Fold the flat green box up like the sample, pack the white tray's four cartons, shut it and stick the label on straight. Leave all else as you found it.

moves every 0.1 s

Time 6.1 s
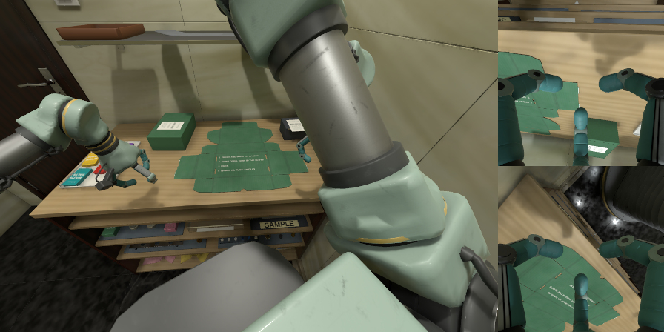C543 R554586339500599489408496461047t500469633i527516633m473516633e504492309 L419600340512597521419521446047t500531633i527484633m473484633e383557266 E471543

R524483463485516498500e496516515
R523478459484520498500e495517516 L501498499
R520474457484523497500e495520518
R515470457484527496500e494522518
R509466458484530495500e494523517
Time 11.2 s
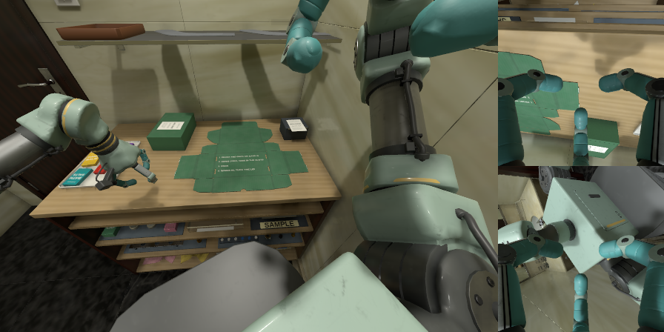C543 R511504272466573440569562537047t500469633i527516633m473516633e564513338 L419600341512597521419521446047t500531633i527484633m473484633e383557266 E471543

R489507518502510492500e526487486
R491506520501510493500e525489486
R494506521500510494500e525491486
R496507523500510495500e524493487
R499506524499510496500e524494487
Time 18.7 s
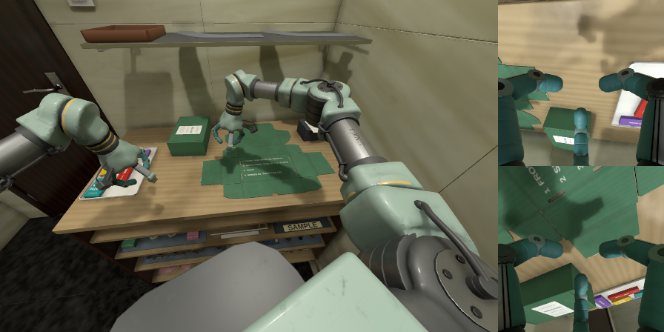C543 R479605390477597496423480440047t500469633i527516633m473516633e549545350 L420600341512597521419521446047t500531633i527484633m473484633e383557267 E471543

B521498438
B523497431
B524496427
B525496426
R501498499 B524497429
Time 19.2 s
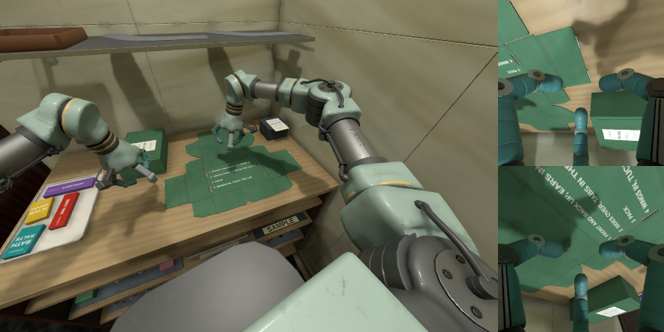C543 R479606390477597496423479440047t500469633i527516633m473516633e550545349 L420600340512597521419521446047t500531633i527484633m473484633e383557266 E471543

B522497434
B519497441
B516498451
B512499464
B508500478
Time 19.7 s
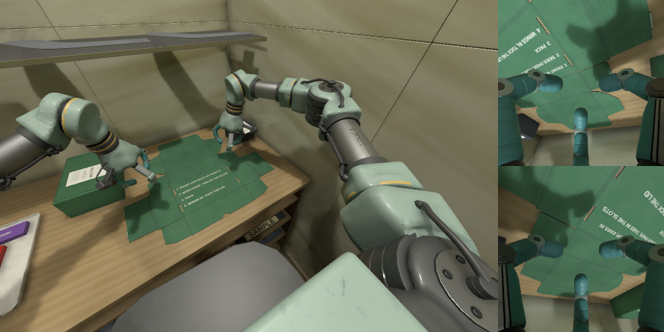C543 R479606389477597495423479440047t500469633i527516633m473516633e549544348 L420600340511597520419521446047t500531633i527484633m473484633e383557265 E471543

B503500491
hold
hold
hold
hold
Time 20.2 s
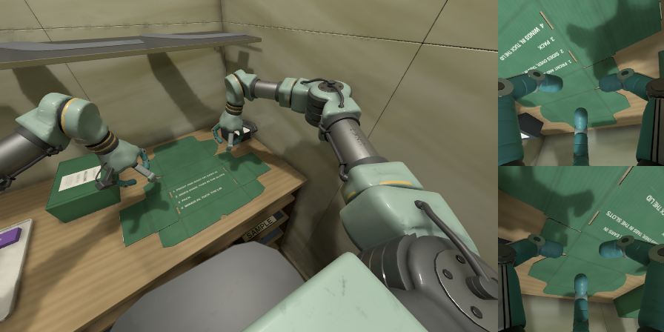C543 R479605390477597496423479440047t500469633i527516633m473516633e549544349 L420600340511597521419521446047t500531633i527484633m473484633e383557266 E471543

hold
hold
hold
hold
E510500
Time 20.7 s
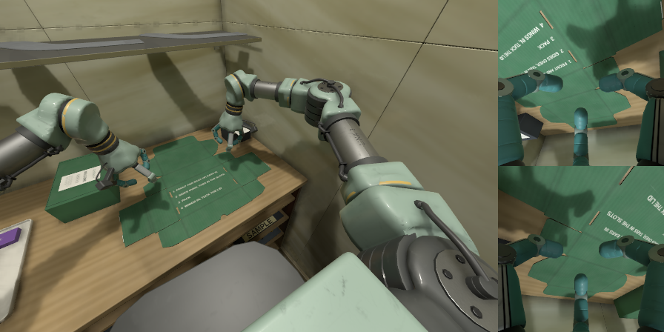C543 R479606390477597496423479440047t500469633i527516633m473516633e549545349 L420600340512597521419521446047t500531633i527484633m473484633e383557266 E471543

E535500
E567500
E591500
E597500
E580500
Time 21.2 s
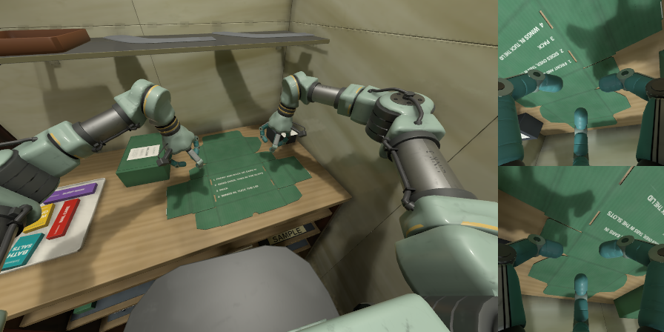C543 R533606388477597503407479468047t500469633i527516633m473516633e586545327 L461600361518597516405521475047t500531633i527484633m473484633e402557302 E490543

E550500
hold
hold
hold
hold
hold
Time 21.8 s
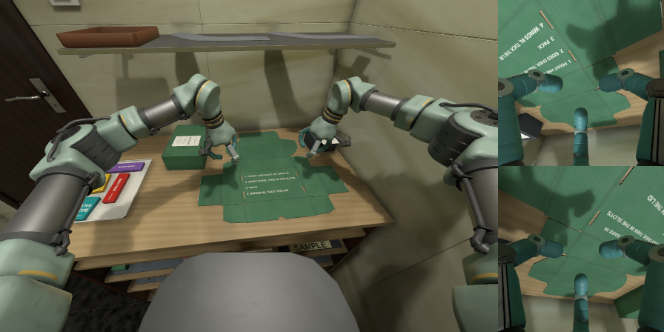C543 R560606380478597507403479485047t500469633i527516633m473516633e601545311 L484600366520597512403521492047t500531633i527484633m473484633e416557318 E500543

hold
R504512507 L495514510
R508524516500501500500 L490529520
R510533521 L487540527500499500500
R510531521 L487540528
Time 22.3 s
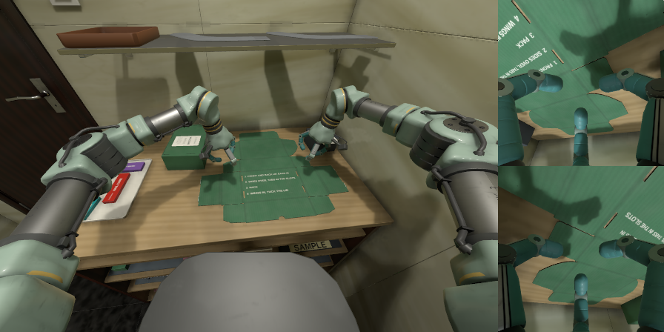C543 R563613386478597507403479486047t500469633i527516633m473516633e597550314 L481609372520597512403521492047t500531633i527484633m473484633e417562319 E500543

R508529516501501500500 L489536523
R506526511 L492533518
R503523505 L495529511
R500520502 L498526506
R499516499 L499521502
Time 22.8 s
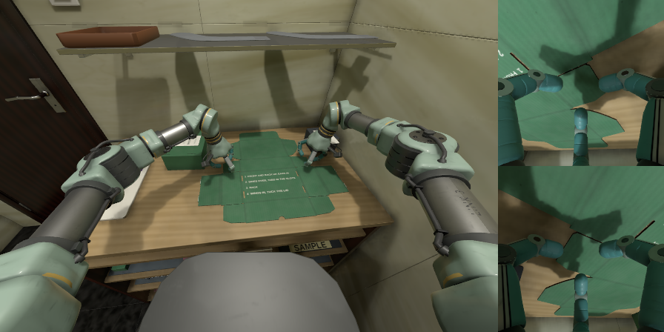C543 R565627391478597508403479486047t500469633i527516633m473516633e590558317 L478626381520597512403521491047t500531633i527484633m473484633e421570319 E500543

R498512498 L501516500500499500500
R496507497 L503509499
R493502497 L507503499
R490500497 L508499499
R490499497 L508499500
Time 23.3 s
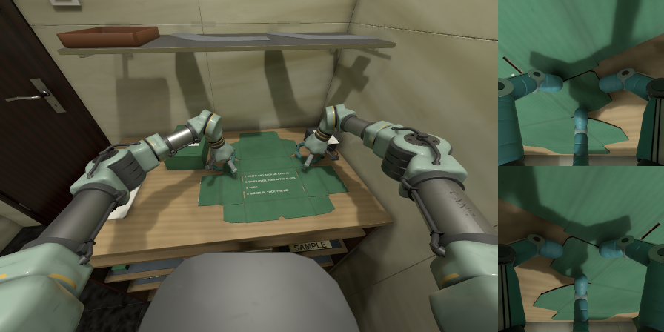C543 R563630391478597508403479486047t500468632i527516633m473516633e589560317 L480630381520597512403521491047t500532632i527484633m473484633e423573319 E500543

R493496497 L505496500
R494493497500500500500 L504493499
R495489498 L504488499
R494484497t500505499 L505484499t500495499
R492480496t500506498 L507480499
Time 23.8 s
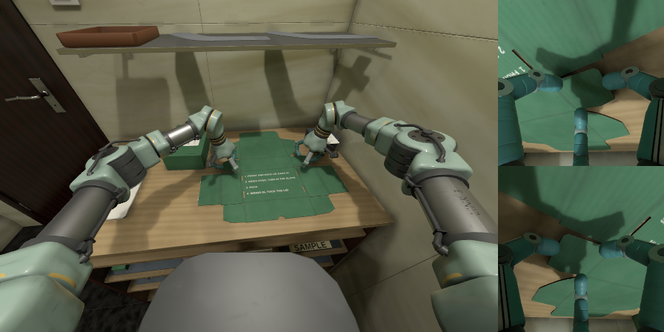C543 R562626391479597508403480487050t500464635i527516633m473516633e590558317 L481626381519597512403521490050t500536634i527484633m473484633e424571319 E500543

R489478496 L510478499t500493498
R485478496t500508497 L513477499t500492497
R481479496 L517478499t500491497
R476480495499499502500t500510497 L522480500t500490497
R472483495499499503500 L526483500500501497500
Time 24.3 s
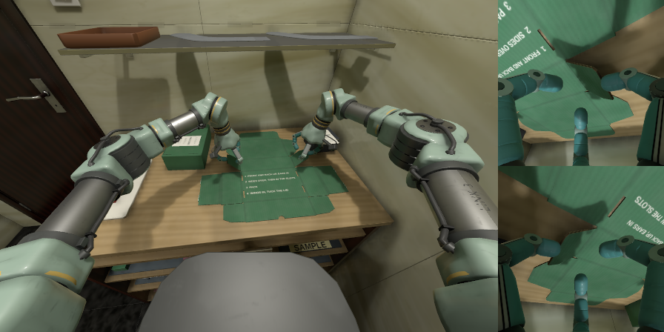C543 R558616391479597509403481487049t500465633i527516633m473516633e589552318 L486617383519597513403520490049t500534633i527484633m473484633e428564322 E500543

R469487494498499506500t500509498 L530487500501501494500t500491498
R467492494498499509500t500506500 L532492501501501491500
R466497493498499512500t500501503 L533496501501501489500t500499502
R467501493498499513500t500498504 L532500501501501487500t500503504
R469508493498499515500t500495505 L531507501502502485500t500505505
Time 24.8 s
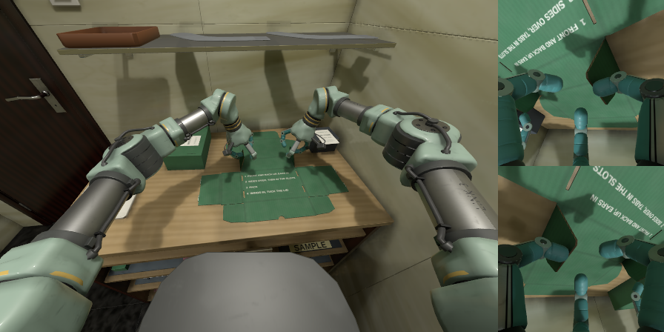C543 R543612389466594506407468485042t500475630i527516633m473516633e587552318 L500612384532594514406533493042t500524629i527484633m473484633e435565323 E500543

R471512494498499517500t500494503 L528513501502502483500t500507504
R474516494498498516500t500495502 L525516501502502483500t500506503
R478517495499498514500t500495501 L522518501502501485500t500505502
R482518496499499511500t500496501 L517518500502501489500t500504501
R488517497500500508500 L511517500501501493500
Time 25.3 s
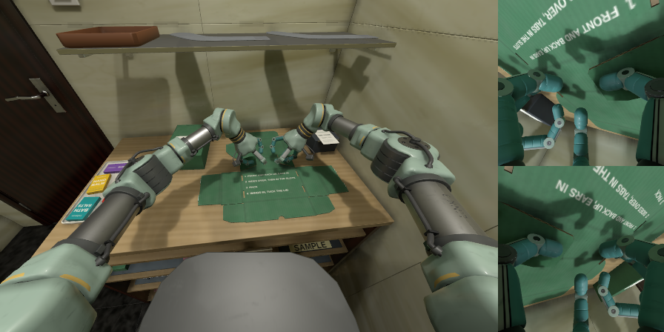C543 R531620387445584502417446484047t500468634i527516633m473516633e586563318 L513620385553583515416554496048t500532634i527484633m473484633e437578320 E500543

R493510497 L505510499501500496500
R497501498 L501502498
R503487498500500497500 L495486498500499503500
R508472499500501492500 L490471498499499508500t500499501
R513456500502501487500 L486456498499499513500
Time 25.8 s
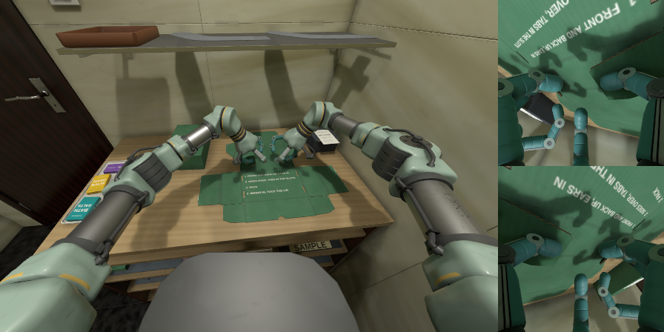C543 R531616387448585503415449485048t500467634i527516633m473516633e586562318 L512616384550585515414551495048t500533634i527484633m473484633e437577320 E500543

R513452499502502485500t500501500 L487452493499500516500t500499500
R509465499502501489500t500501499 L495464474502505519500t500499498
L503482453505512520500t500499498
Rt500501499 L508497440506516521500
R499499498500499498500 L509500437507517521500
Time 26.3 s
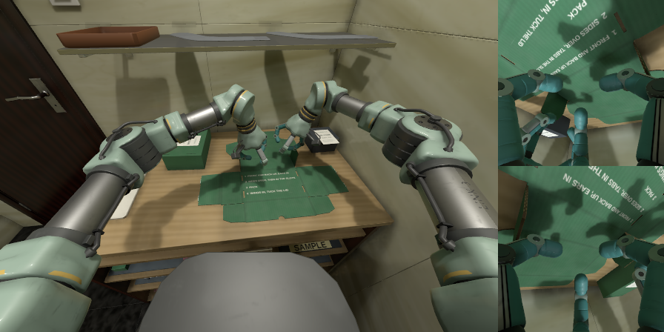C543 R535606387459591505410460485047t500468633i527516633m473516633e586551318 L511606368524596516403522511047t500532633i527484633m473484633e436560323 E500543

R494500495501491492500 L510500436507518521500
R488501492502482484500 L510500435507518521500
R482502489503476479500 L511504437507516519500e525482501
R480504489503475477500 L512509439507512516500e530489501
R476510489503476478500 L515518446506508511500
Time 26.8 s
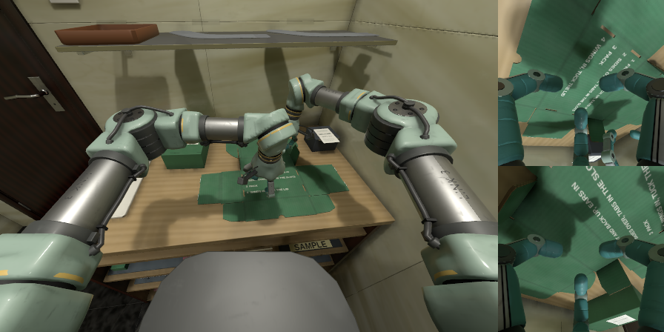C543 R529607384485599499411486456047t500468633i527516633m473516633e574545321 L515608339499597525407490536047t500532633i527484633m473484633e444550324 E500543

R471514490503478481500 L518521454505504506500
R468523491502485487500 L516526462504502502500
R469525493501492493500 L514521470503501500500
R473523495 L508512482502500500500
R477520496 L504505491
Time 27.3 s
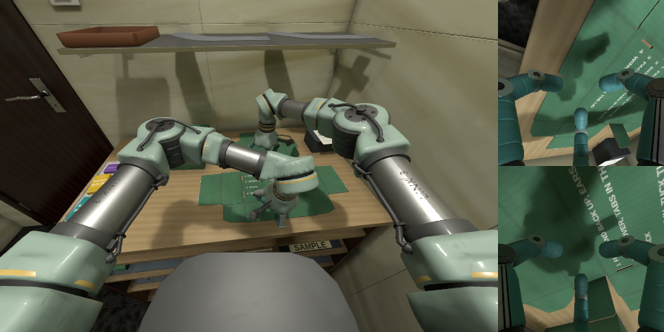C543 R516619381500600500420500440047t500468633i527516633m473516633e557548324 L522618325496595531408484537047t500532633i527484633m473484633e456555324 E500543

R486512497
hold
hold
hold
hold
hold
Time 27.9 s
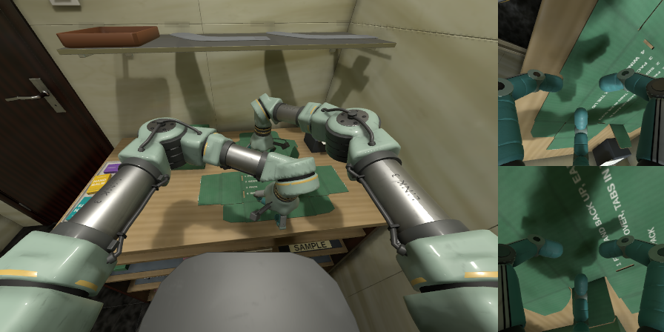C543 R514621381500600500420500440047t500468633i527516633m473516633e554550324 L522618325496595531408484537047t500532633i527484633m473484633e457555323 E500543

hold
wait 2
R500512498 L499508500
R500525499 L498518501
R500533499 L498523501500501500500
R500529499500501500500 L498520502
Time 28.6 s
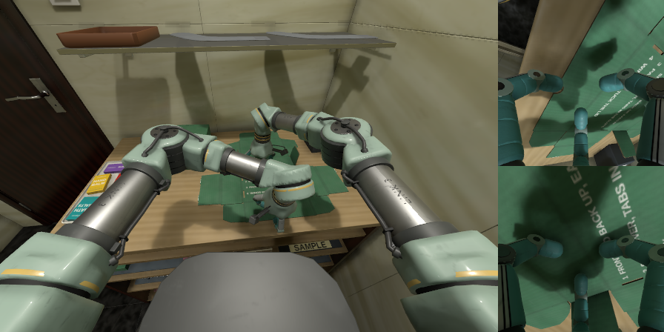C543 R514629381500600500420500440047t500468633i527516633m473516633e553555324 L522623325496595531409484537047t500532633i527484633m473484633e456559324 E500543

R500523498 L499516500
R501521497 L499512501
R501522495499500499500 L499508504
R501521492i499500503 L499503509
R502521489t500500503i499501504m499500503 L499500511
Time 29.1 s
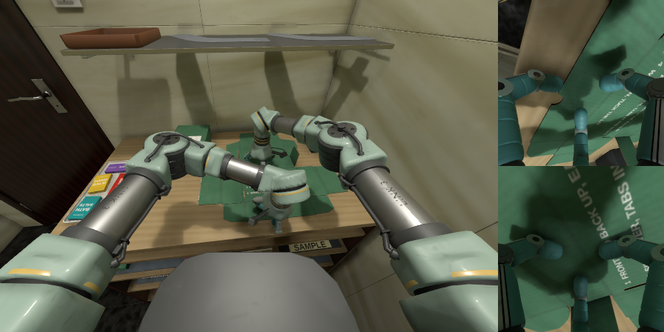C543 R514631383500600502420501441047t500468630i527515629m472515630e553558325 L521629328497595531409484538047t500532633i527484632m473484633e456564325 E500543

R502520487i500501505m499501504 L499499512
Rt500500504i501502506 L499498511
Ri503503506m501502505 L499499511
Rt500499505i505505507m502503506 Li495503500
Ri507506507m502504506 Li492504499
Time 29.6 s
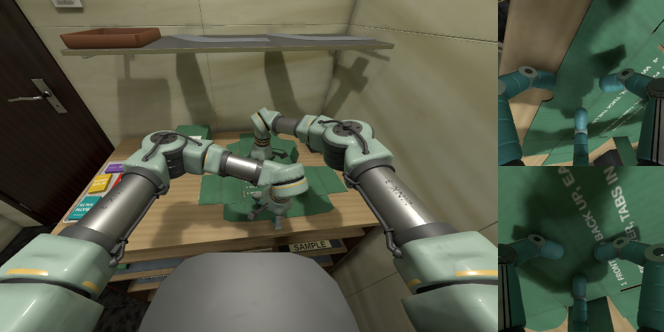C543 R514631382500600503420502441042t500469631i523512630m472514631e555557326 L521628331497595530409485538052t500532633i534480633m473484633e455563325 E500543

Ri508507507 Li490506499
Ri509507507 Li489506498
Rt500498504i510508507m499504505 Li487507498
Ri511509507 L499501505i486508498
Rt500497504i512509507m499504505 L499499506i485508497
R501522492i513510508m499504506 L499497506i484509497
Rt500496505i514510508m498504506 L499496506i483509496
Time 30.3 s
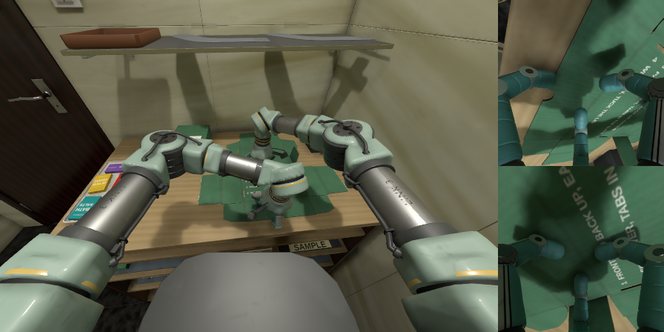C543 R514631382500600503419501441042t500470632i523513631m473515632e555557326 L521628331497595530409485538052t500532633i534480635m473484633e454563325 E500543

Ri515511508 L499494506i481510494
Ri515511508m498505506 L499492507i480511493
Rt500495504i516511507 L499491508i479512491
Rt500495504m497505505 L500490509i478513490
Ri516510507m497506505 L499488510i478513489
